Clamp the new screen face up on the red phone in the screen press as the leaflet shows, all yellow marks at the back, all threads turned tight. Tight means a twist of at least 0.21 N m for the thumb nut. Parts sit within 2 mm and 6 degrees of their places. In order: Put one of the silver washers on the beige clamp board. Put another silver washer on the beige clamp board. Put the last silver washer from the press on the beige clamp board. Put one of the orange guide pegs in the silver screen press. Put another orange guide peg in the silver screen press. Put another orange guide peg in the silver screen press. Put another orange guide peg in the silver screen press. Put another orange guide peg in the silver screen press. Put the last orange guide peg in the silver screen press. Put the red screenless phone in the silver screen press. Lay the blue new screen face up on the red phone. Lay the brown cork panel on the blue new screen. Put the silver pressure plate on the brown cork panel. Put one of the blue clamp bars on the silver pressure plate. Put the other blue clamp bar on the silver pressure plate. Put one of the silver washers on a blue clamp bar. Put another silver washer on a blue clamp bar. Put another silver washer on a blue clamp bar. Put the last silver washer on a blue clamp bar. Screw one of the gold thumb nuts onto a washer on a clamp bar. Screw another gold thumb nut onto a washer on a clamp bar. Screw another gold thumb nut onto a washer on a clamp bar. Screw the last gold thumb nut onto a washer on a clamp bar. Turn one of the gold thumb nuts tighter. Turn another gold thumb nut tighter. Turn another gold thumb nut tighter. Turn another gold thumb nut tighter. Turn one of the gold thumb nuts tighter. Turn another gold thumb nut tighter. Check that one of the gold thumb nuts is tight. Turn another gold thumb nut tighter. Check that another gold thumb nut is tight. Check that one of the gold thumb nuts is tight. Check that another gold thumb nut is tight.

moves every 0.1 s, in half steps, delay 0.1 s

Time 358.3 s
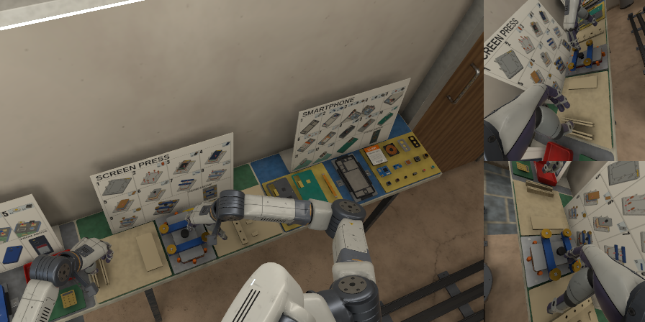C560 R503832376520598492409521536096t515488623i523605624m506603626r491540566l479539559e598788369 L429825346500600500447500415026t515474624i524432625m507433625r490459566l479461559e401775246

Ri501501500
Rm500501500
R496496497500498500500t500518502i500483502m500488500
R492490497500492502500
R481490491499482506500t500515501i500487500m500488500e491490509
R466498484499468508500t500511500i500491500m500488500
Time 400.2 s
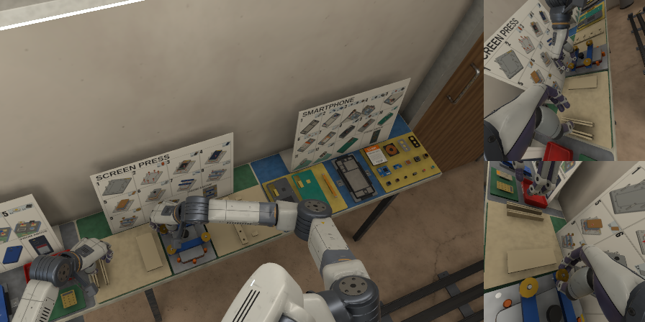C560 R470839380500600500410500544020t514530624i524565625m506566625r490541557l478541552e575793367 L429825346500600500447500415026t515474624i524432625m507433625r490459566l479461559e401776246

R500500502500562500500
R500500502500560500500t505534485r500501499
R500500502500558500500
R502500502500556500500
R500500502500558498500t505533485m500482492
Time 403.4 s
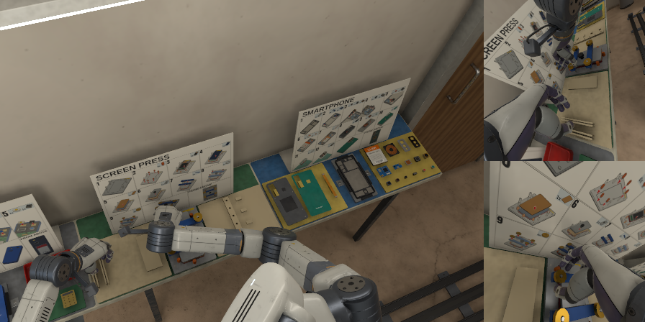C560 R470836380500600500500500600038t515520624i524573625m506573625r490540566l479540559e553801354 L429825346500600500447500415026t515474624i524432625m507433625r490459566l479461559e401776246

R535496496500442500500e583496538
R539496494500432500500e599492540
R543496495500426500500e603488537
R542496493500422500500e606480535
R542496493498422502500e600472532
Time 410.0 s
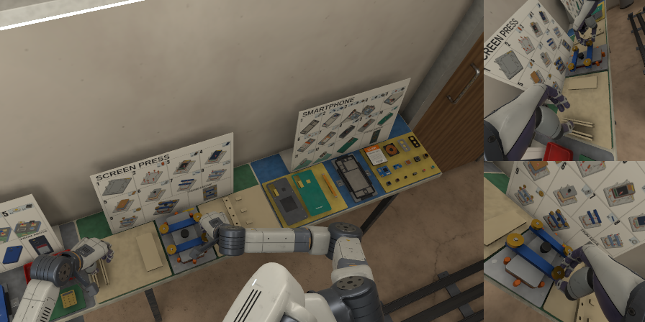C560 R505839375501600501455499589014t518532623i522566625m505555622r490543556l478542551e599801358 L429824346500600500447500415026t515474624i524432625m507433625r490459566l479461559e401776246

hold
R490500496t505514495i499490497m500500501
R487498494t500499500i499500500m500503502
R485498494t500498500i499502500m500505502
Rt501496500i500504500m500507501
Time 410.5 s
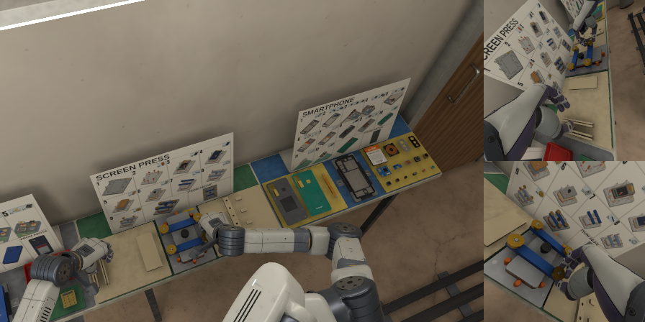C560 R505839375501600501455499589016t515530624i522568626m505554621r490543556l478542551e598802358 L429825346500600500447500415026t515474624i524432625m507433625r490459566l479461559e401776246

Rt502491500i500508500m500515502r500499502l500499501
Rt501491500i501507500m501518503r500498504l501497503
Rt500493501i501501500m501517503r500499503l500499504
Rt499498501m501507502r500499506l500499503
Ri501498500m501500501r500499505l500501504
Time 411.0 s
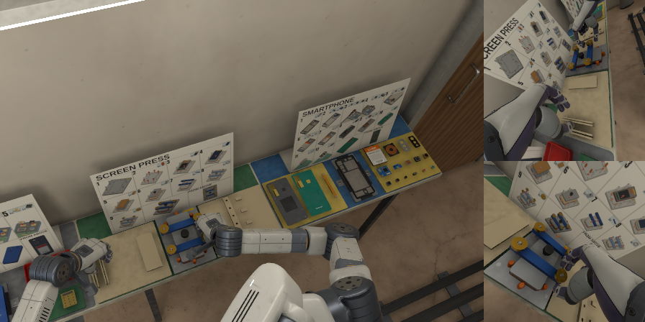C560 R503839374500600501455500589041t516519624i523573626m506576625r490541561l478540555e597802358 L429825346500600500447500415026t515474624i524432625m507433625r490459566l479461559e401776246

Rt499502500r500499505l501499504
Rt499501500m500498500r500500502l501499504
Rr500500502
R500494500r500500501
R500484500
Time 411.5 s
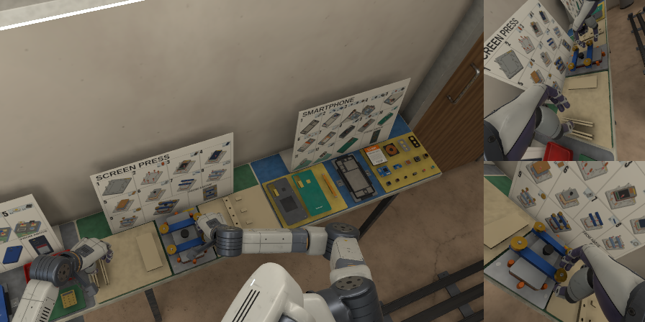C560 R503839374501600501455500589037t515521625i524573626m506573625r490540566l479539560e598802358 L429825346500600500447500415026t515474624i524432625m507433625r490459566l479461559e401776246

R499476504500492500500
R496476510498478500500
R493482517498458500500
R490492523500438500500
R490500527500426502500
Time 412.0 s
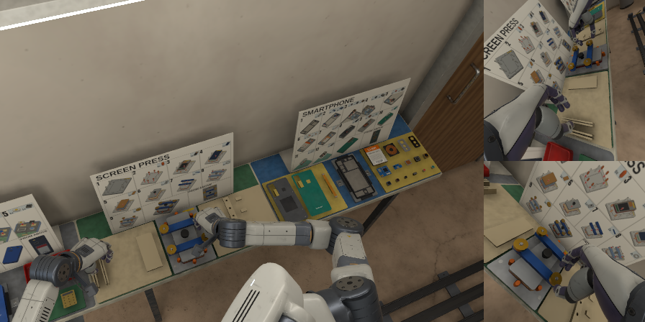C560 R502834377501600500434500575037t515521625i524573626m506573625r490540566l479539560e601796362 L429825346500600500447500415026t515474624i524432625m507433625r490459566l479461559e401776246

R491504529498422502500e533442536
R491502531498422502500
R489502531500422502500
R489502531500422502500
R489502531500422502500
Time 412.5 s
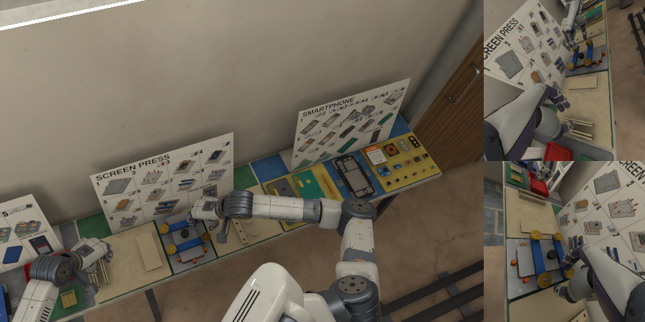C560 R500835384501600500402501520037t515521625i524573626m506573625r490540566l479539560e605784370 L429825346500600500447500415026t515474624i524432625m507433625r490459566l479461559e401776246

R489502533498422502500
R487502530498422500500
R488502526500428502500
R489504520500438502500
R494510513500458502500
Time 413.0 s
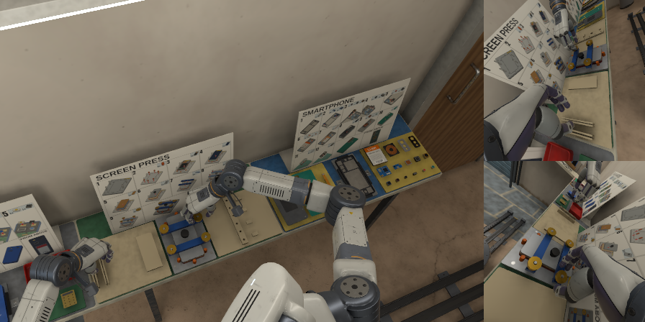C560 R497836391500600500408500462037t515521625i524573626m506573625r490540566l479539560e594779375 L429825346500600500447500415026t515474624i524432625m507433625r490459566l479461559e401776247

R497516508
R500518502
R502514500
R502508500
hold
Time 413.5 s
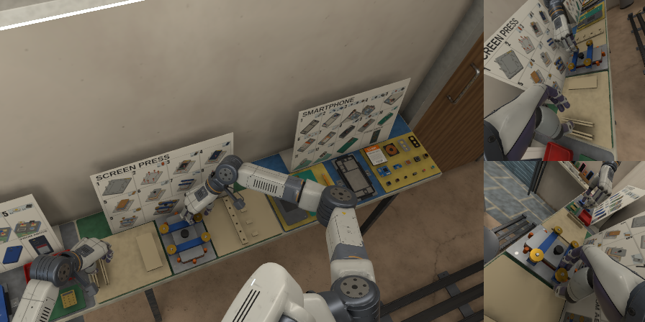C560 R497839392500600500412499453037t515521625i524573626m506573625r490540566l479539560e591781375 L429825346500600500447500415026t515474624i524432625m507433625r490459566l479461559e401776247

hold
hold
R496500499
R494500497500498498500
hold
hold
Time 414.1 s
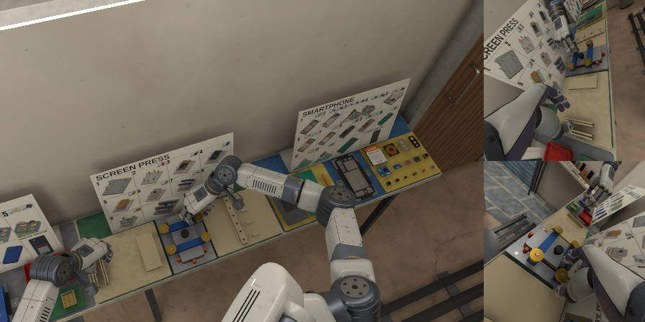C560 R496839391500600500412500453037t515521625i524573626m506573625r490540566l479539560e590781375 L429825346500600500447500415026t515474624i524432625m507433625r490459566l479461559e401776246

hold
hold
Rt500512500i500487500m500488500
hold
Rt500503500i500497500m500498500
Rt501510497i499496498m500497498r500500499l500500499
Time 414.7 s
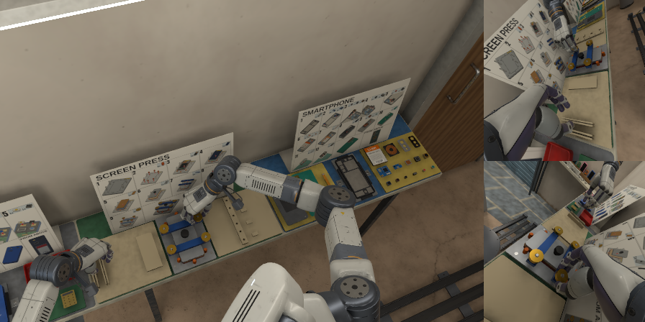C560 R496839391500600500412500453024t515527625i524565626m506566626r490540566l479539560e590781375 L429825346500600500447500415026t515474624i524432625m507433625r490459566l479461559e401776246

Rt502524491i498490496m499490495r500500497l500500497
Rt504535484i497482493m499483492l501500497
R498498500500518500500r500500497
R498498500500548500500t504534485i497480493m500481492r500500497l501501497
R498498500502570500500i497481493r500500497
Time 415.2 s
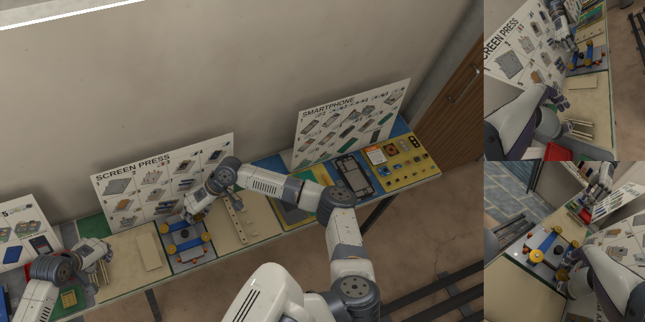C560 R496839391501600500407501464020t514530624i524564625m506566625r490540562l479539556e593781375 L429825346500600500447500415026t515474624i524432625m507433625r490459566l479461559e401776247

R500498500502576500500r500500497l500500498
R500498502502572500500t508535484i496483494r500500497l500500498
R500498502500568500500
R499498504500566500500t511533485r500501498l500501498
R499498504500566500500
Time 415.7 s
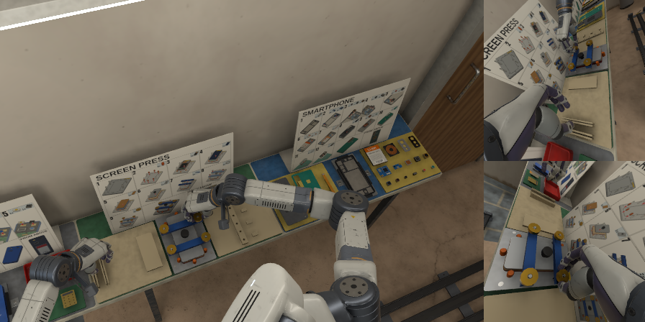C560 R496839390501600500402501521019t509531623i525563625m507567625r490540558l479540552e600783372 L429825346500600500447500415026t515474624i524432625m507433625r490459566l479461559e401776246

R499498504502566500500t514533486i496485494r500501499l500501499
R501498504502566500500
R501498504502564500500t515532486m498482492r499501499l500501499
R501498504500562500500t515531487i497486495e476528486
R501498504500554498500t516531487r499501499
